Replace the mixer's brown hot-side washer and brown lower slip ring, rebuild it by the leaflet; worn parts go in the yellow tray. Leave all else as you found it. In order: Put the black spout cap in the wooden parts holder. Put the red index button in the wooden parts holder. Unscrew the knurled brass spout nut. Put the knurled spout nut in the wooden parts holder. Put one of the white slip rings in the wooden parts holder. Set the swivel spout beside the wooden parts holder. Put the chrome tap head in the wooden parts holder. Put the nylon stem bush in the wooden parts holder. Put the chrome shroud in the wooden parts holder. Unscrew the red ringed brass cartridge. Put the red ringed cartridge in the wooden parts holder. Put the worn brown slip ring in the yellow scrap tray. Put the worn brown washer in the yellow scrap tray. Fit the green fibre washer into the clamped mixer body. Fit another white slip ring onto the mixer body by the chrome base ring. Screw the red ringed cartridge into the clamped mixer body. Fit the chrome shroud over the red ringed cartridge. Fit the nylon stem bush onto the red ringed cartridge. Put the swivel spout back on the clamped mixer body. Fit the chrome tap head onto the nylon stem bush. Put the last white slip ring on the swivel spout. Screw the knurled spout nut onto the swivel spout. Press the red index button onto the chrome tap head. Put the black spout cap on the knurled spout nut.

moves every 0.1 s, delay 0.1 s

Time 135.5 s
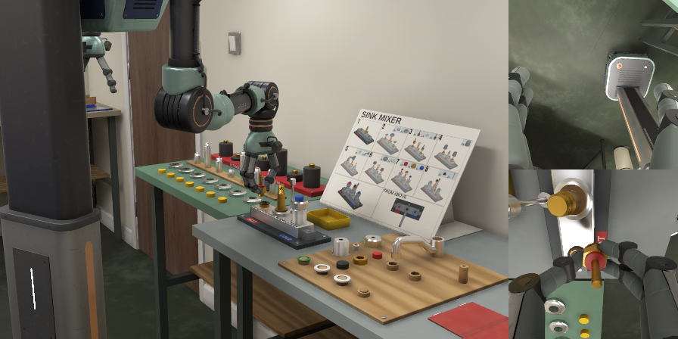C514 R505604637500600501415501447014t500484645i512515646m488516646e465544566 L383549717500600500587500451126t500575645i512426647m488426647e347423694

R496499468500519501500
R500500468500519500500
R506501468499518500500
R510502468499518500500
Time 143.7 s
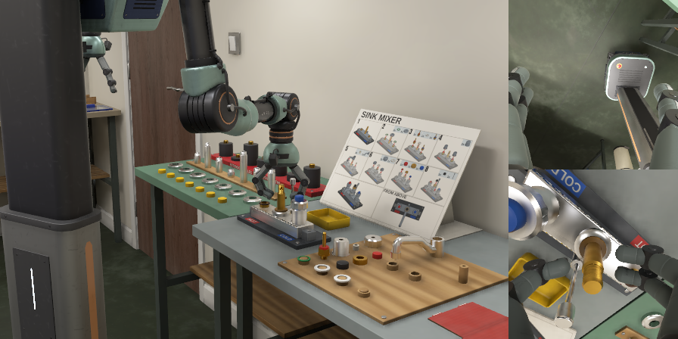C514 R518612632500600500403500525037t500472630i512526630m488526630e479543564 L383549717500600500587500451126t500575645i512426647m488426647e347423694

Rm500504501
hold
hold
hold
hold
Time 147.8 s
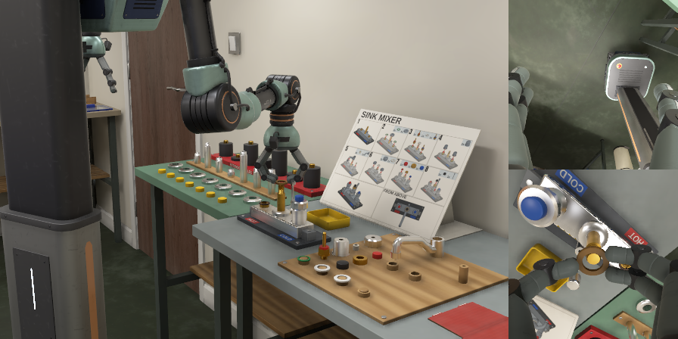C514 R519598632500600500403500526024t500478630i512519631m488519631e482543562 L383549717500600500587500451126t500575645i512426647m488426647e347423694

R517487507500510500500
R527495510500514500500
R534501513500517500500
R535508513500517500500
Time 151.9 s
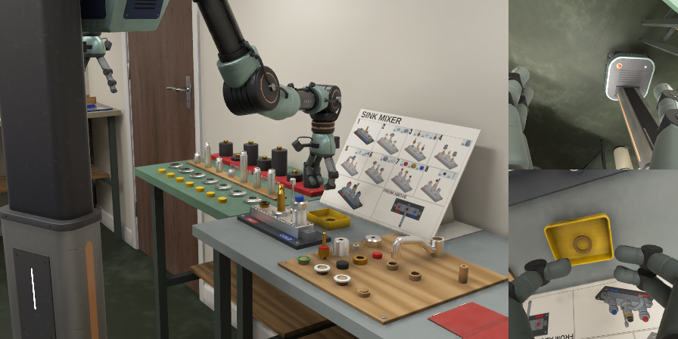C514 R542604651500600500468500595040t500470630i512528631m488528631e498538584 L383549717500600500587500451126t500575645i512426647m488426647e347423694

R451480509500514501500
R449490502500514500500
R449501493500514500500
R451510487500513500500
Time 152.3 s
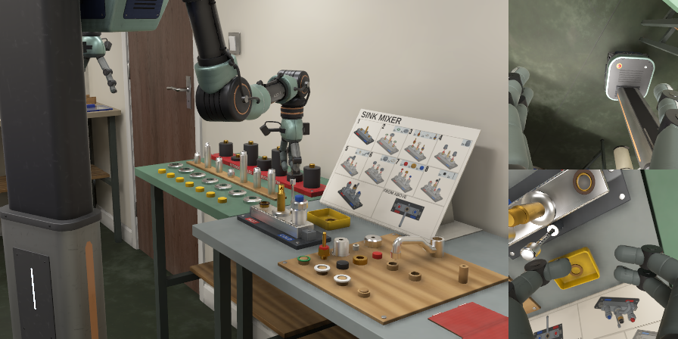C514 R520600652500600500489500599040t500470630i512528631m488528631e481542583 L383549717500600500587500451126t500575645i512426647m488426647e347423694

R463519487500511500500
R474526490500510501500
R487531494500506501500
R496533498500503500500
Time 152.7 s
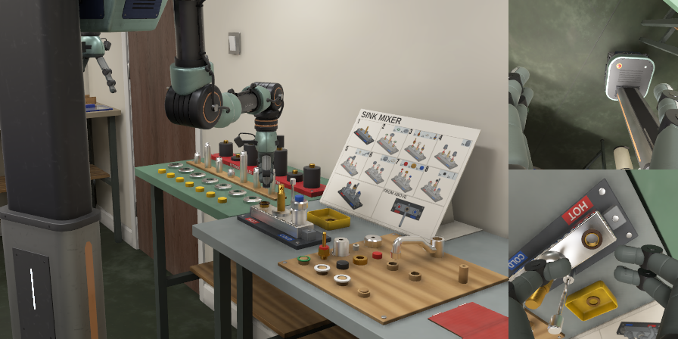C514 R508610648500600500502500600040t500470630i512528631m488528631e470543579 L382549717500600500587500451126t500575645i512426647m488426647e347423694

R500527499
R501519499
R500509498
R500502498
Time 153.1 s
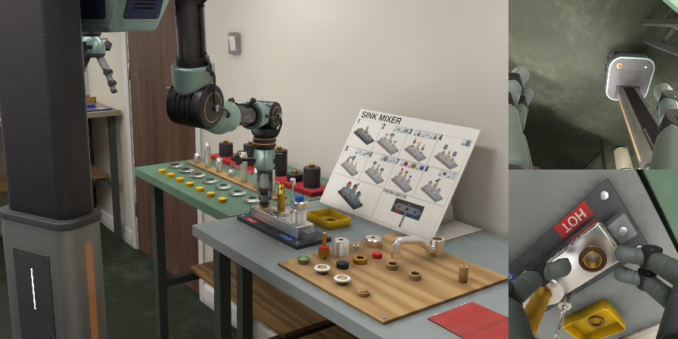C514 R508619648500600500503500600040t500470630i512528631m488528631e471543580 L383549717500600500587500451126t500575645i512426647m488426647e347423694

hold
hold
Rt500507500i500496500m500495500
Rt500508500i500495500
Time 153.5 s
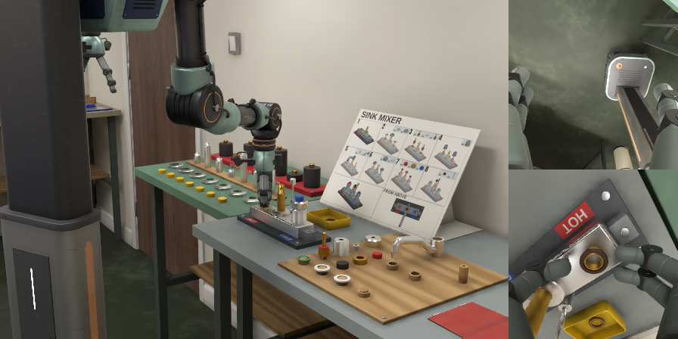C514 R508619648500600500503500600038t500472630i512527631m488527631e471543580 L383549717500600500587500451126t500575645i512426647m488426647e347423694

Rt500506500i500495500m500494500
Ri500495500m500494500
Rt500501500i500495500m500494500
Rt500501500i500495500m500494500
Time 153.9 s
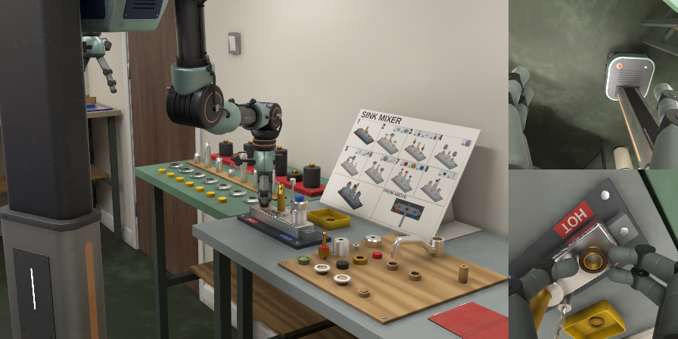C514 R508619648500600500503500600025t500478630i512521631m488520631e471543580 L383549717500600500587500451126t500575645i512426647m488426647e347423694

Rt500503500i500495500m500494500
Rt500503500i500495500m500494500
Rt500504500i500495500m500499500
Rt500501499i500499499m500498498
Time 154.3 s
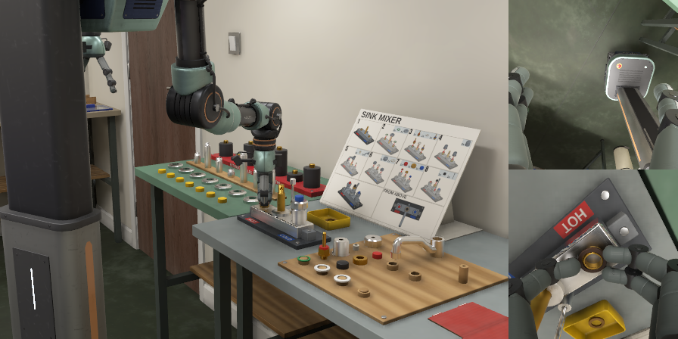C514 R508619648500600500503500600020t500479630i512517632m488516632e471543580 L383549717500600500587500451126t500575645i512426647m488426647e347423694

Rt500503497i500497498m500496497
Rt500505496i500495496m500494496
R500499499t500504498i500496498m500495498
R500495499
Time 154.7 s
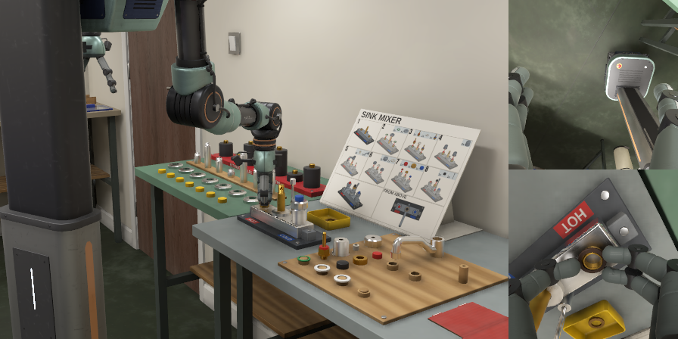C514 R508619648500600500503500600020t500479630i512517631m488516631e471543580 L383549717500600500587500451126t500575645i512426647m488426647e347423694

R500490499
R500484498
R500478499
R501475499500498500500
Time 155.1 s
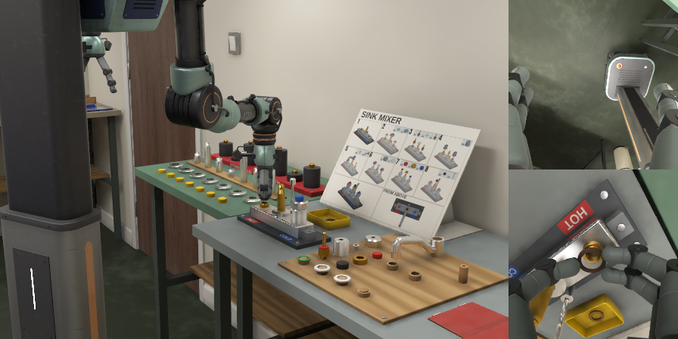C514 R508613648500600500503500600020t500479630i512516631m488515631e470543579 L383549717500600500587500451126t500575645i512426647m488426647e347423694

R505473501500496500500
R516474504500492500500
R529476508500489501500
R541483509500487501500
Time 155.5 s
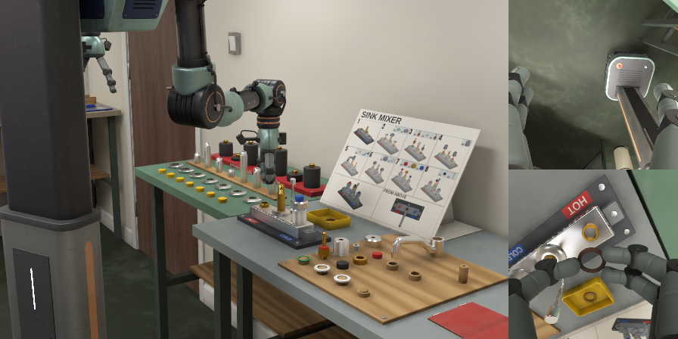C514 R514602650500600500493500600020t500479630i512516631m488515631e475543581 L382549717500600500587500451126t500575645i512426647m488426647e347423694

R548492508500486500500
R549504500500486500500
R547514491500486500500
R541523484500486500500
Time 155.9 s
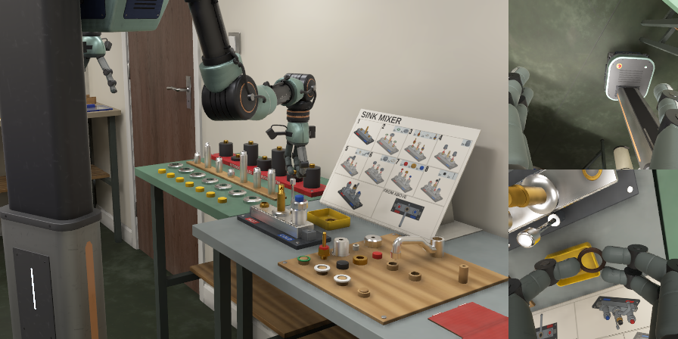C514 R534603652499600500472500596020t500479630i512516631m488515631e493539584 L383549717500600500587500451126t500575645i512426647m488426647e347423694

R537528481500485500500t500506497
R527530483501487499500i500496498
R520529487501489499500t500507496m500495497
R510523493500493500500
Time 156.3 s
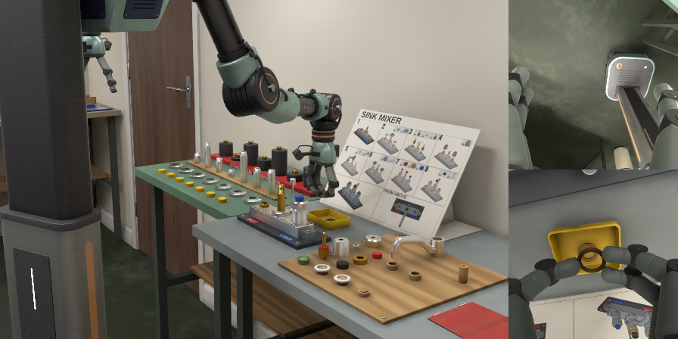C514 R547616645500600500454500589020t500479630i512516631m488515631e501537583 L383549717500600500587500451126t500575645i512426647m488426647e347423694

R504516497500496500500
R500509499t500506497m500495498
Rt500505497i500497498m500496498
R499499499
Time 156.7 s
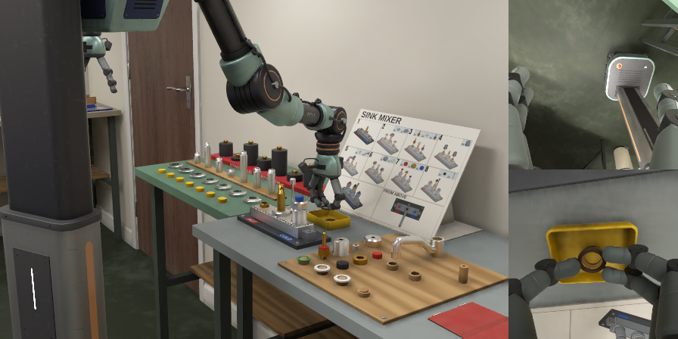C514 R548621645499600500451500587020t500479630i512517631m488515631e502536585 L383549717500600500587500451126t500575645i512426647m488426647e347423694

hold
hold
hold
R499506499
R499513499
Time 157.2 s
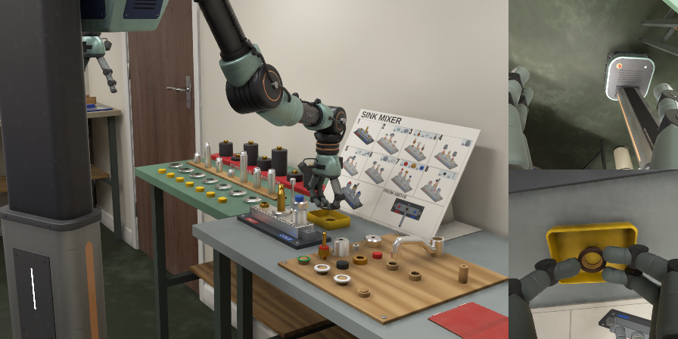C514 R548621645500600500451500587020t500479629i512517630m488516631e502536585 L383549717500600500587500451126t500575645i512426647m488426647e347423694

R500515499
R500512499
R499506499
R499501499
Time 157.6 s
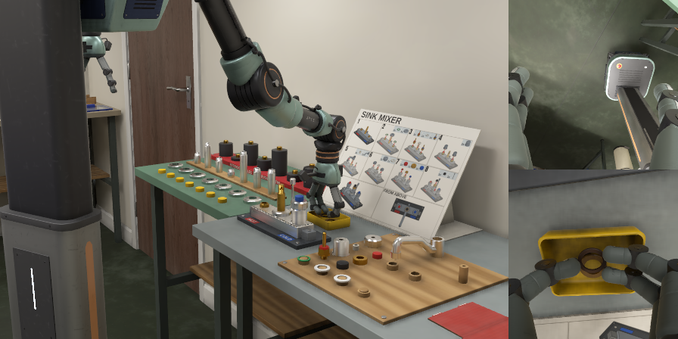C514 R548627644499600500451500587020t500479629i512517630m488516631e502535588 L383549717500600500587500451126t500575645i512426647m488426647e347423694

hold
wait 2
R500500499t500503499i500497499m500497499
Rt500501500i500499500m500499500
Rt500499500i500501500m500501500
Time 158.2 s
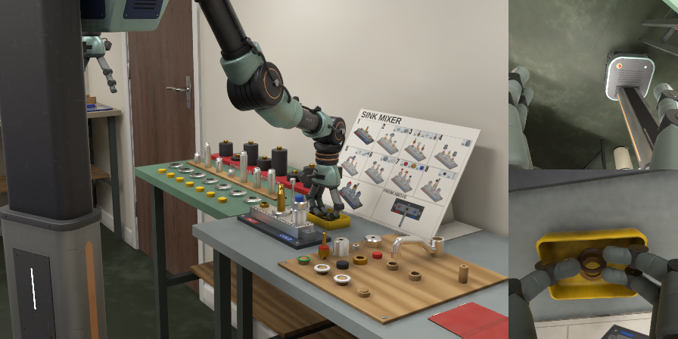C514 R548627644500600500451500587020t500479630i512517630m488516631e503535588 L383549717500600500587500451126t500575645i512426647m488426647e347423694

R500498499t500498500i500503500m500503500
Rt500496500i500504500m500504500
R500496499t500494500i500508500m500510500
R499490499t500496500m500508500
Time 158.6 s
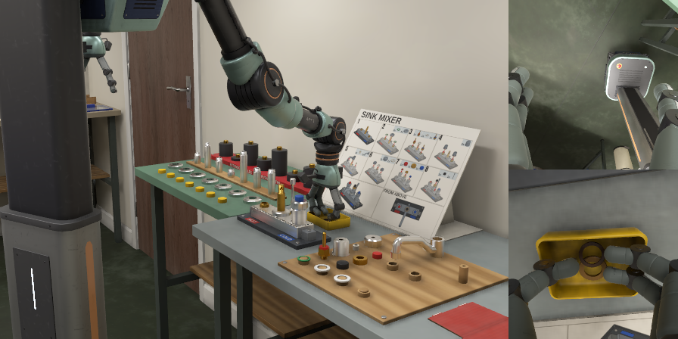C514 R548627645499600500451500587026t500476630i512520631m488519631e503535588 L383549717500600500587500451126t500575645i512426647m488426647e347423694

R499484498
R499477493m500502499
R500472486500501500500
R500473472500502500500
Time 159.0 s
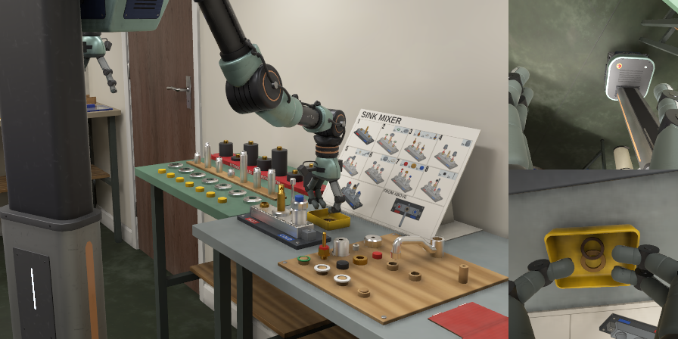C514 R548619643500600500451500587035t500473630i512525631m488525631e502537581 L383549717500600500587500451126t500575645i512426647m488426647e347423694

R499475460500502500500
R498479451500503500500
R497483447
R495488446500502501500
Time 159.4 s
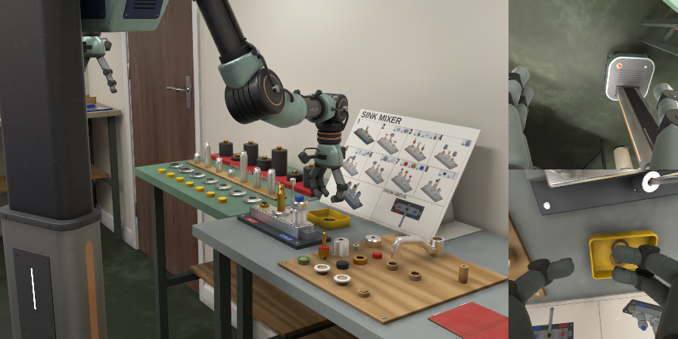C514 R548609626500600500455500589035t500473630i512526631m488525630e504536558 L383549717500600500587500451126t500575645i512426647m488426647e347423694

R492492447500503501500
R488496447500503500500
R484500448500502500500
R480505449500502500500
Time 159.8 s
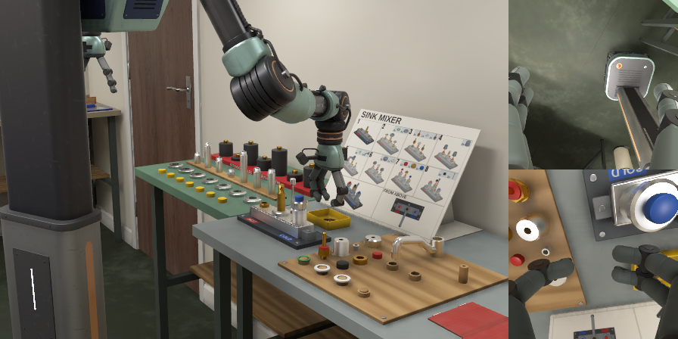C514 R544607604500600500458500591035t500473630i512526631m488525630e507526533 L383549717500600500587500451126t500575645i512426647m488426647e347423694

R478509452500503500500
R476513452500503501500
R476517456500502501500
R479522463500502500500
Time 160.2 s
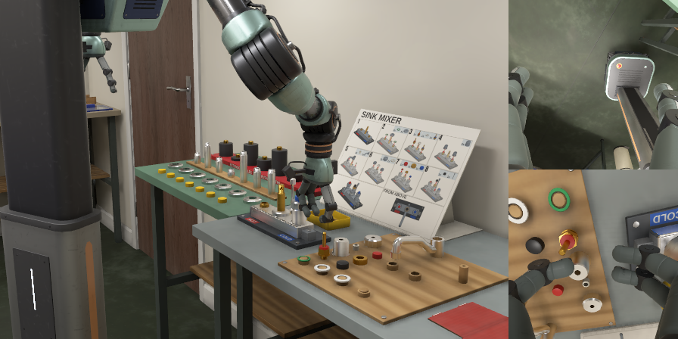C514 R535611583500600500461500592035t500473630i512526631m488525630e506514517 L383549717500600500587500451126t500575645i512426647m488426647e348423694

R485524473500502500500
R491522483
R496517493500501500500
R499509498
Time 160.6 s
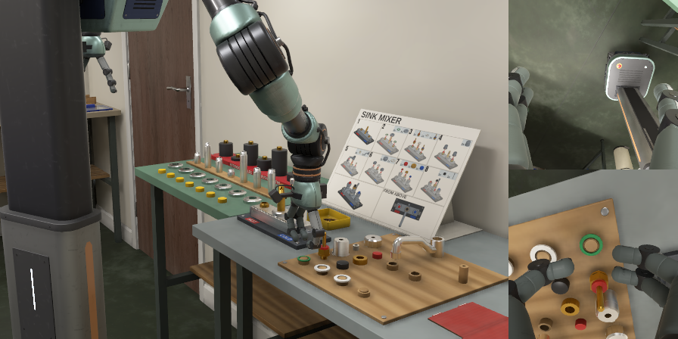C514 R529621573500600500463500593035t500473630i512526631m488525630e500517516 L383549717500600500587500451126t500575645i512426647m488426647e348423694

hold
R499499499
hold
hold
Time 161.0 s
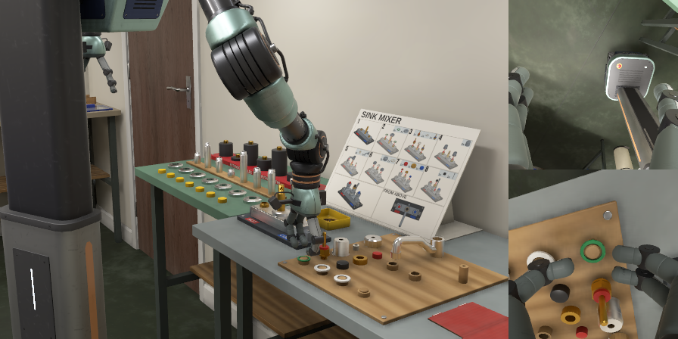C514 R529623573500600500464500593035t500473630i512526631m488525630e499517516 L383549717500600500587500451126t500575645i512426647m488426647e348423694

hold
R500505499t500499500i500501500m500502500
R499510499
R499511500i500501500m500501500
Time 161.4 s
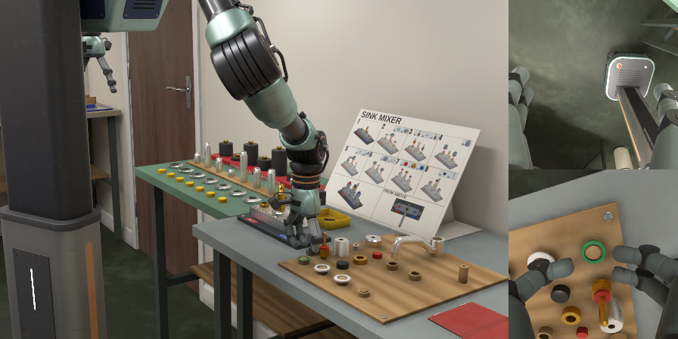C514 R529624573500600500464500593036t500473630i512526631m488526630e498519517 L383549717500600500587500451126t500575645i512426647m488426647e348423694

R499509500i500501500
R499505499
hold
hold
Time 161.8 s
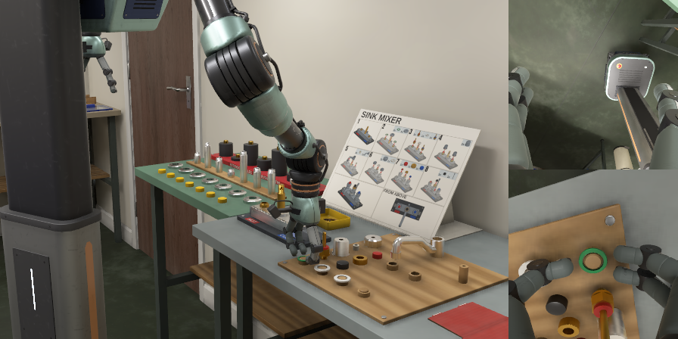C514 R529627573500600500464500593038t500472630i512527631m488527630e496521519 L383549717500600500587500451126t500575645i512426647m488426647e348423694

Rt500505500i500496500m500496500
Ri500495500m500495500
Rt500505500i500495500m500495500
Ri500495500m500495500
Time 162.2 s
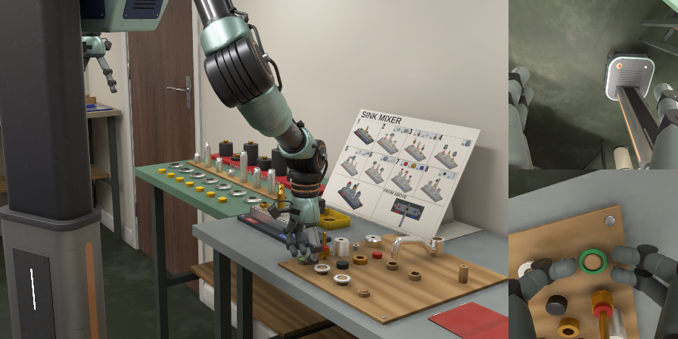C514 R529627573500600500464500593029t500477630i512523631m488523630e496521519 L383549717500600500587500451126t500575645i512426647m488426647e348423694

Rt500502500i500495500m500495500
Rt500502500i500495500m500495500
Rt500503500i500495500m500495500
Rt500504500i500495500m500495500
